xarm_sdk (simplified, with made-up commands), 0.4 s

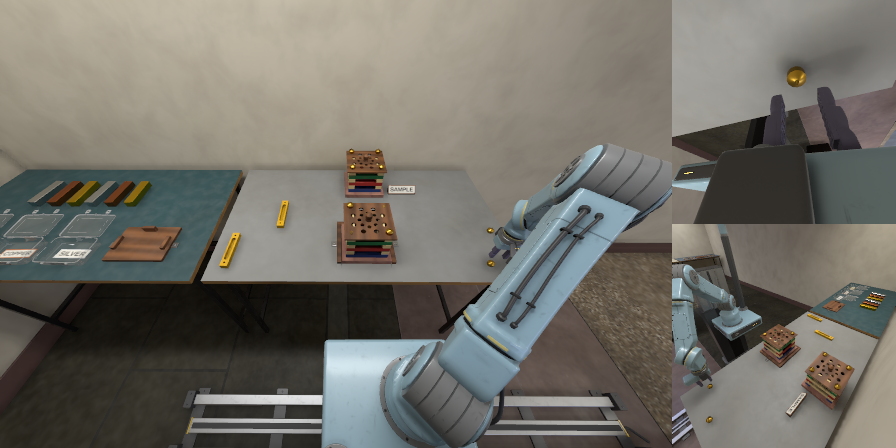R 450 -362 64, 0 0 -100, -12 -99 0, 33. Base. Camera 18 185 712, 66 0 -75, 0 -100 0
arm.set_servo_cartesian([450.0, -361.7, 63.9, -179.8, 0.0, -6.8])
arm.set_gripper_position(395)
base.move(0.0, 0.0, 0.0)

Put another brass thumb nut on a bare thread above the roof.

arm.set_servo_cartesian([449.5, -361.6, 61.1, -179.8, 0.1, -6.8])
base.move(0.0, 0.1, 0.0)
